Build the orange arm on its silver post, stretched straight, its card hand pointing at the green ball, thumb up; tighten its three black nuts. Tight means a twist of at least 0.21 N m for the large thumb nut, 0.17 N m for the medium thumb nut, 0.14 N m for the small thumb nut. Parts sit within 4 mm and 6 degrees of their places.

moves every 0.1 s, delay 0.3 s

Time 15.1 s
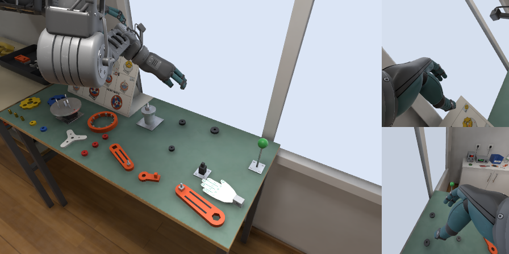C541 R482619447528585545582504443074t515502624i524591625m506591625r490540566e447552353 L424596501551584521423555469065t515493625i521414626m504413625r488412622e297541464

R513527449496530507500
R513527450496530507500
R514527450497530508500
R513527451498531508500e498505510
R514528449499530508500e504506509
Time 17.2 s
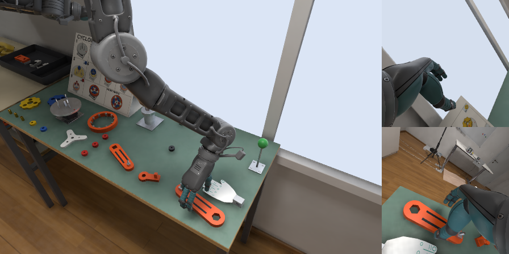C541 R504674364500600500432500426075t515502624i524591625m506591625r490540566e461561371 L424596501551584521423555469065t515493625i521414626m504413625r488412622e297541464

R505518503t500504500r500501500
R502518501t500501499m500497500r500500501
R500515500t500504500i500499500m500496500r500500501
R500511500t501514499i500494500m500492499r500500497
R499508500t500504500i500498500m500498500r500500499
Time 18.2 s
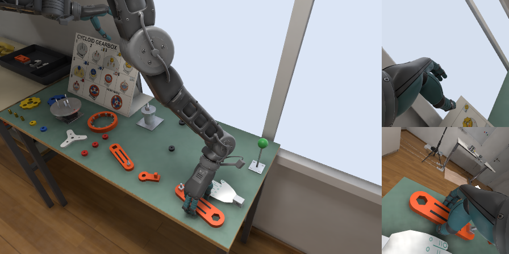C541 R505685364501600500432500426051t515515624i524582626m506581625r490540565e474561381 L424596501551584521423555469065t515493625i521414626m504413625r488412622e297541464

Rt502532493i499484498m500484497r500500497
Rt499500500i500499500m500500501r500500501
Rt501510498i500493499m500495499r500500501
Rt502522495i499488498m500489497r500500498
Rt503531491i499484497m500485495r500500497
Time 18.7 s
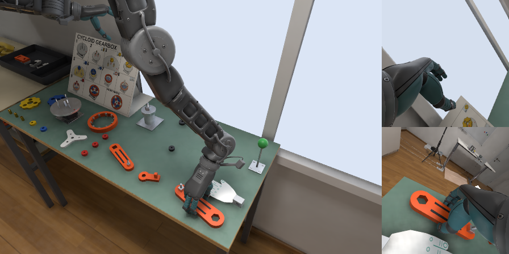C541 R505685364501600500432500426045t515519624i523579625m506578625r490541564e475561381 L424596501551584521423555469065t515493625i521414626m504413625r488412622e297541464

Rm500486496r500500497
Rt502531491i499483497m500485496r500500497
hold
Rr500500497
hold
Rt503531491r500501497
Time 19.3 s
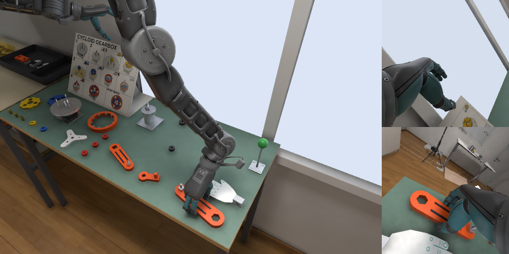C541 R505685364501600500432500426044t515519624i524578625m506578624r490541562e475561381 L424596501551584521423555469065t515493625i521414626m504413625r488412622e297541464

R500499500
R500493501500499500500
R499486502500497500500m499485496r500501499
R497477507500492500500
R495471514500486500500
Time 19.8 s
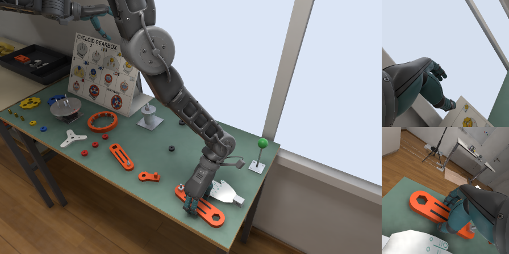C541 R505685364501600500432500426044t515519624i524578625m507578625r490541557e474561381 L424596501551584521423555469065t515493625i521414626m504413625r488412622e297541464

R492469522500479500500r500501499e462495476
R489470527500474500500e467493477
R488475530500471501500e473493481
R488480531500471501500e480494485
R489483531500471500500
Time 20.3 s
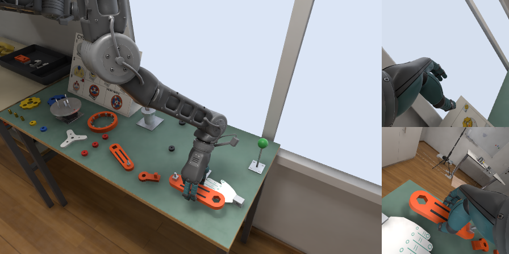C541 R503673370501600500448500415044t515519624i524578625m506577625r490542556e457560371 L424596501551584521423555469065t515493625i521414626m504413625r488412622e297541464

R489485530501470500500
R489487530501470500500e500493483
R489488530500471500500e513493481
R490489529500471500500e518494483
R489490529500471500500e513495488
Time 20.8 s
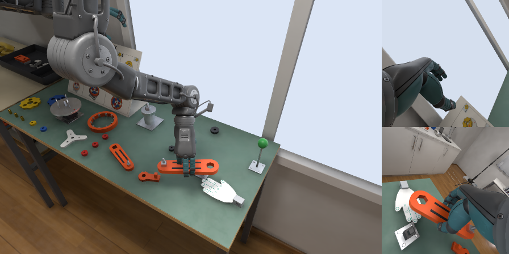C541 R496661387500600500504500400044t515519624i524578625m506577625r490543556e447557362 L424596501551584521423555469065t515493625i521414626m504413625r488412622e297541464

R488491529500471501500e509497492
R488492530500471501500t504531491e508497494
R489492530501471500500e510498495
R489493530501471500500
R489494530500471500500
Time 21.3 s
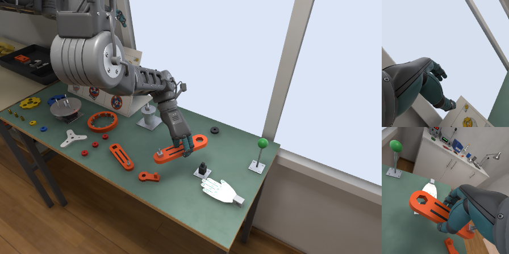C541 R491656401500600500550500413044t515519624i524578625m506577625r490543556e453554355 L424596501551584521423555469065t515493625i521414626m504413625r488412622e297541464

R489494530500470501500
R489495530500470501500
R489495530501471500500
R489496530501471500500e518500502
R489496529500471500500e520500503
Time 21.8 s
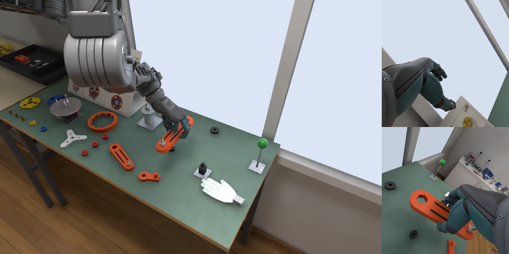C541 R484653418500600500590500456044t516519624i524578625m506577625r490543556e458554354 L424596501551584521423555469065t515493625i521414626m504413625r488412622e297541464

R490497529500471500500
R488498530500471501500
R488498530500471501500
R489498530501471501500
R489500530501471501500
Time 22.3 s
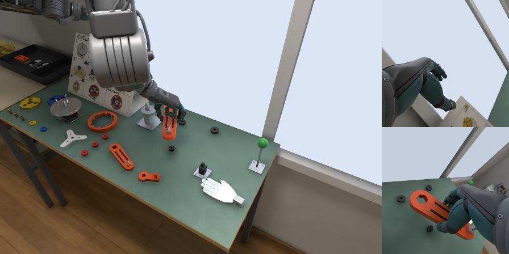C541 R478651434500600500600500508044t516519624i524578625m506577625r490543556e467554355 L424596501551584521423555469065t515493625i521414626m504413625r488412622e297541464

R489501530500470500500e522501513
R489502530500470500500e522501516
R490504528500471501500e520501517
R491506525500475501500e516501517
R493507521500480500500e513502516
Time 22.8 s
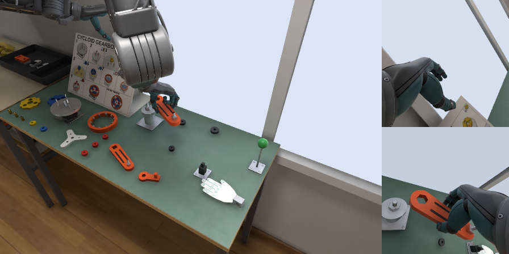C541 R472651450500600500581500559044t516519624i524578625m506577625r490543556e476554360 L424596501551584521423555469065t515493625i521414626m504413625r488412622e297541464

R494508515500486500500
R496509509500491501500
R498506505500495501500
hold
hold
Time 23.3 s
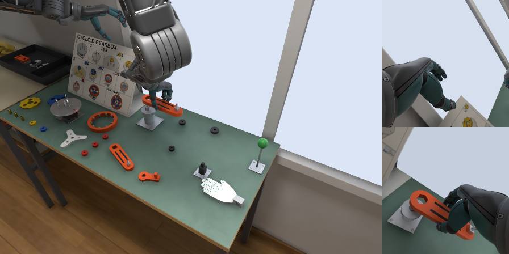C541 R468655461500600500554500584044t516519624i524578625m506577625r490543556e483555369 L424596501551584521423555469065t515493625i521414626m504413625r488412622e297541464

hold
R499500500
R498502501500499499500
R498506501
R499510501
R500512500
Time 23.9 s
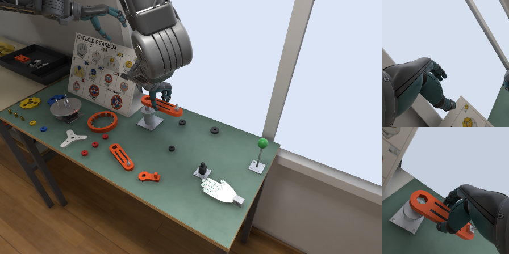C541 R467656462500600500552501586044t516519624i524578625m506577625r490543556e484556370 L424596501551584521423555469065t515493625i521414626m504413625r488412622e297541464

R500511500
R500508500
R500505501
R500504501
R500504500
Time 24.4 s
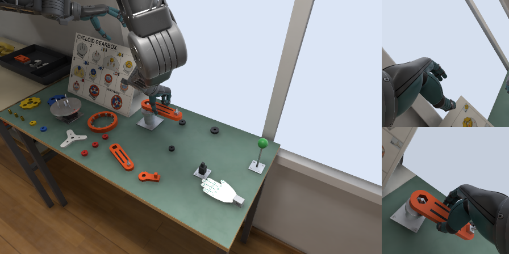C541 R467661462500600499551500586044t516519624i524578625m506577625r490543556e481557373 L424596501551584521423555469065t515493625i521414626m504413625r488412622e297541464

hold
R500501500
hold
hold
R500502500
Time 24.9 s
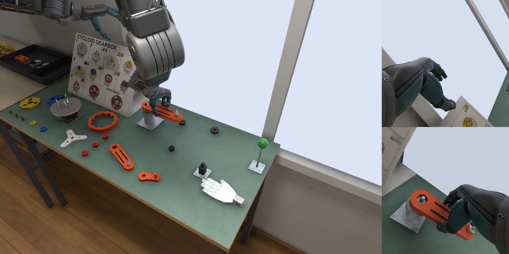C541 R467663462500600500551500586044t516519624i524578625m506577625r490543556e480558374 L424596501551584521423555469065t515493625i521414626m504413625r488412622e297541464

R500504500
R500505500501500499500
R500504500
R500504500
hold
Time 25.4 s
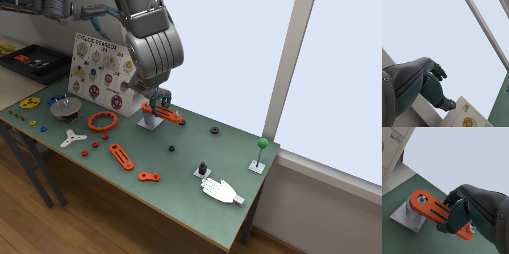C541 R467665462500600500551500586044t516519624i524578625m506577625r490543556e479558374 L424596501551584521423555469065t515493625i521414626m504413625r488412622e297541464

R500501500t502531491
hold
hold
R500500500t501516497i499492499m500493498
Rt501500500i500499500m500499500
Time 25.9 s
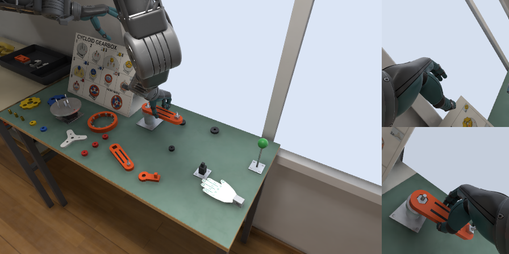C541 R467666462501600500551499586044t516519624i524578625m506577625r490543556e478559375 L424596501551584521423555469065t515493625i521414626m504413625r488412622e297541464

Rt500498500i500502500m500502500
Rt500496500i500504500m500504500
Rt500489500i500511500m500511500r500499502
Rt499488500i500510500m500510500r500498506
Rt499492500i500504500m500505500r500497507
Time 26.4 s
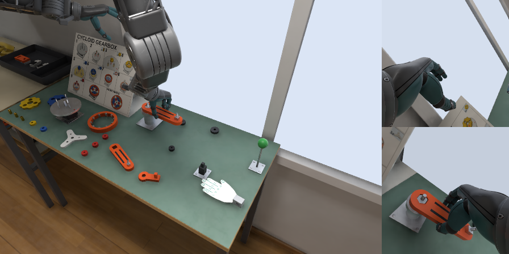C541 R467666462501600500551499586048t516516624i524579625m507579625r490543556e478559375 L424596501551584521423555469065t515493625i521414626m504413625r488412622e297541464

Rt499498500r500498506
Rr500499505
Rr500500503
Rt500501500
hold
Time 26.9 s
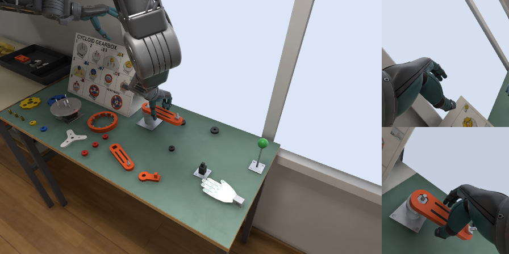C541 R467666462501600500551499586067t515506624i524587625m507587625r490540563e478559375 L424596501551584521423555469065t515493625i521414626m504413625r488412622e297541464

hold
R500490500
R502480499501501500500t500504500i500496500m500496500r500500501
R512477497508504498500t500508500r500501500
R525481495514507496500t500503500r500500501e505491479
R538489492514510496500t500510500i499494500m500495500r500500499e506492483
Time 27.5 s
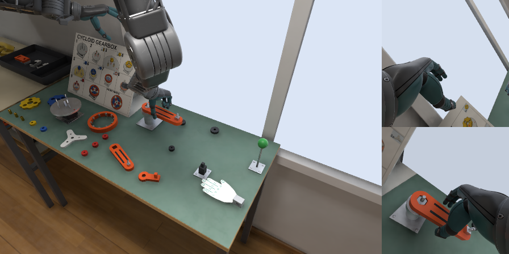C541 R467663462501600501551499586065t515507624i524587625m507587625r490540565e479558374 L424596501551584521423555469065t515493625i521414626m504413625r488412622e297541464

R550495493510513496500t500499500i500499500m500499500r500499500
R553501493506515498500
R553505493503515499500
R553510493500515500500
R556513492498515500500t494499500i500501500
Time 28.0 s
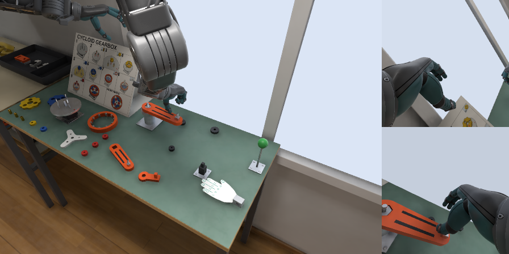C541 R485657460509598518564481574052t515515624i524581625m507581625r490540566e482555366 L424596501551584521423555469065t515493625i521414626m504413625r488412622e297541464

R551517494496514502500t498499500e509503519
R548522496495513504500
R540524497493511506500
R528525498492508507500
R516521500493504507500
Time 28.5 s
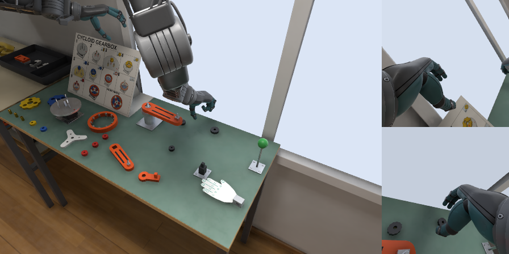C541 R512663456511599513582484555057t515511625i524583625m507582625r490540566e485555370 L424596501551584521423555469065t515493625i521414626m504413625r488412622e297541464

R508516500494502505500
R503509499496501503500
hold
R500500500
hold
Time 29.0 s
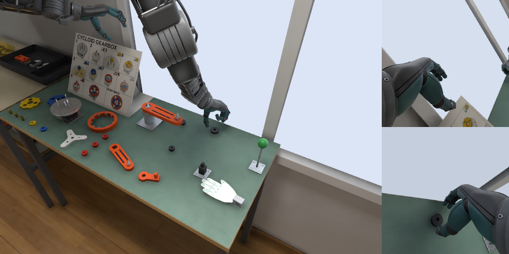C541 R523674455501600501588499547057t515511624i524583625m507583625r490540566e487557384 L424596501551584521423555469065t515493625i521414626m504413625r488412622e297541464

hold
hold
R501507501500499500500t500503500i500498500m500499500
R502514501t501507500i500496500m500497500r500501498
R502518502t500505500i500495500m500495500r500501500
R501518501t500501500i500499500m500499500
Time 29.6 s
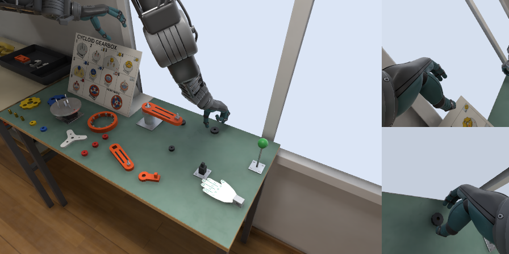C541 R523675455500600501588499547057t515511624i524583625m507582625r490540566e487557385 L424596501551584521423555469065t515493625i521414626m504413625r488412622e297541464

R500516500t500505499i500497500m500497500r500500501
R500512500t500501500i500499500m500499500
R500507500499500500500t500506500i500497500m500497500r500500499
R500504500t500501500i500499500m500499500r500500501
Rt500505500i500497500m500497500r500500499
